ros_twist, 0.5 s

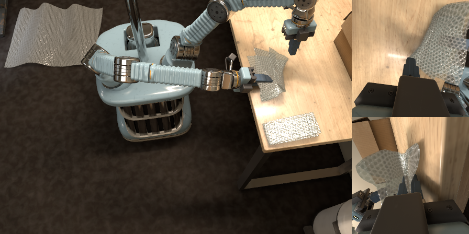R 391 466 880, 0 96 -28, 1 -28 -96, 9. L 323 558 952, 22 0 -98, 0 -100 0, 0. Camera 950 89 1930, -40 2 -91, 14 99 -4

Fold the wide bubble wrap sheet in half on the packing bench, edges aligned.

right_twist: {linear: {x: 0.000, y: 0.000, z: 0.000}, angular: {x: 0.00, y: 0.00, z: 0.00}}
right_gripper: {position: 0.005}
left_twist: {linear: {x: 0.032, y: -0.029, z: -0.018}, angular: {x: -0.01, y: -0.02, z: 0.00}}
left_gripper: {position: 0.000}
